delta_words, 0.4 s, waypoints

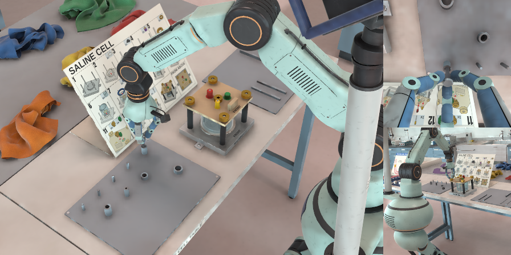R -147 1025 1006, 0 100 0, -91 0 -41, 14, tips 0 -13 148, 13 8 148, -15 8 147. Base. Camera 1100, 0 70 71, 100 1 0

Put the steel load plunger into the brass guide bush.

R up 12 close 14t500513492i482490488m517490489 B500500500
